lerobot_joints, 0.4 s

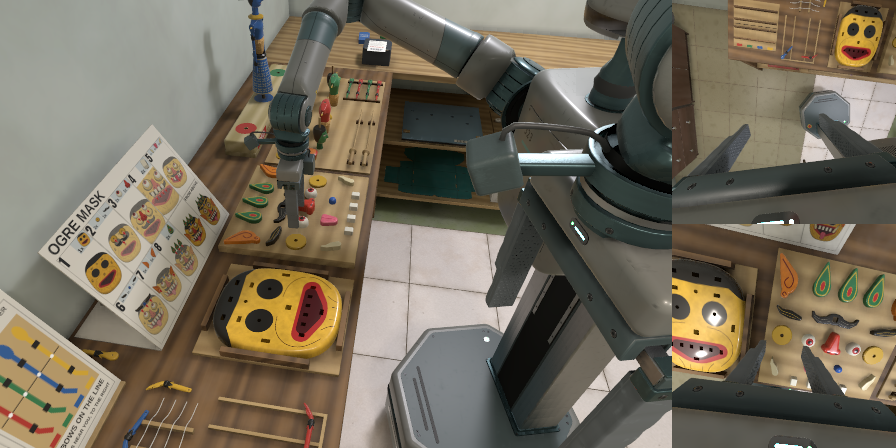R joints 114 35 -125 112 -78 64 -99, 558 -187 98, 0 0 -100, -21 -98 0, 66. L joints 6 130 20 107 137 -99 27, 377 435 468, 0 0 -100, 0 -100 0, 128. Torso joints 671. Base. Camera 564 604 795, -9 -73 -68, -99 11 2
{"right_j1.pos": 114.3, "right_j2.pos": 34.5, "right_j3.pos": -125.1, "right_j4.pos": 111.9, "right_j5.pos": -77.8, "right_j6.pos": 64.3, "right_j7.pos": -99.2, "right_grip.pos": 51, "left_j1.pos": 6.4, "left_j2.pos": 129.9, "left_j3.pos": 20.4, "left_j4.pos": 107.2, "left_j5.pos": 136.8, "left_j6.pos": -99.4, "left_j7.pos": 26.6, "left_grip.pos": 100, "t1.pos": 670.8, "forward.pos": 0.0, "left.pos": 0.0, "turn_left.pos": 0.0}

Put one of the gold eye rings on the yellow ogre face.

{"right_j1.pos": 107.7, "right_j2.pos": 34.2, "right_j3.pos": -126.5, "right_j4.pos": 111.6, "right_j5.pos": -85.3, "right_j6.pos": 60.2, "right_j7.pos": -93.7, "right_grip.pos": 52, "left_j1.pos": 6.5, "left_j2.pos": 129.9, "left_j3.pos": 20.4, "left_j4.pos": 107.2, "left_j5.pos": 136.8, "left_j6.pos": -99.4, "left_j7.pos": 26.6, "left_grip.pos": 100, "t1.pos": 671.4, "forward.pos": -0.1, "left.pos": 0.0, "turn_left.pos": 0.0}
